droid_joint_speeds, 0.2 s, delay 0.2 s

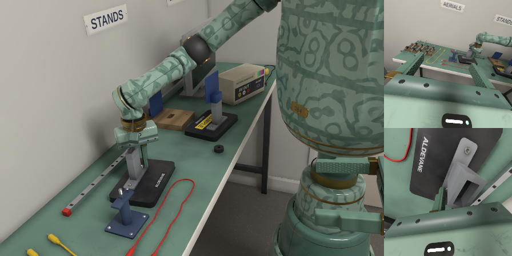R joints 46 28 -55 72 81 -101 -24, 498 -234 36, 0 0 -100, 100 -3 0, 13. L joints -44 48 22 127 -53 32 -99, 344 292 256, 74 -67 -12, -67 -74 -2, 110. Torso joints 448. Base. Camera 645 570 567, -32 -82 -47, -92 39 -7

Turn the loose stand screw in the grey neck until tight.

[-0.08, -0.02, 0.12, 0.06, -0.06, -0.08, 2.09, 1.00, -0.01, -0.01, 0.01, 0.01, 0.00, 0.01, -0.01, 0.00, 0.000, 0.000, 0.000, 0.00]
